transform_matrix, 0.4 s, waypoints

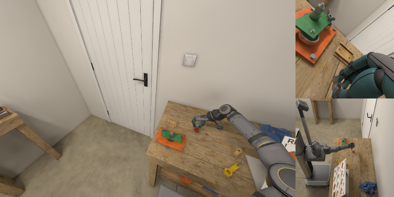R 553 49 78, 0 0 -100, 18 98 0, 10, tips 12 27 105, 21 51 105, 5 49 105. Base. Camera 20 192 644, 74 31 -60, 39 -92 0
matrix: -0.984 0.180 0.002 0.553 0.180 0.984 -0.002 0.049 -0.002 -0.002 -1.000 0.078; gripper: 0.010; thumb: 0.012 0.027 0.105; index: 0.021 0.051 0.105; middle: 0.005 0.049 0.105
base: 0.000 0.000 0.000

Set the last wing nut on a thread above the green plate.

matrix: -0.983 0.182 -0.001 0.555 0.182 0.983 -0.002 0.047 0.000 -0.002 -1.000 0.077; gripper: 0.000; thumb: 0.013 0.041 0.100; index: 0.019 0.044 0.103; middle: 0.005 0.044 0.103
base: -0.017 0.018 0.000
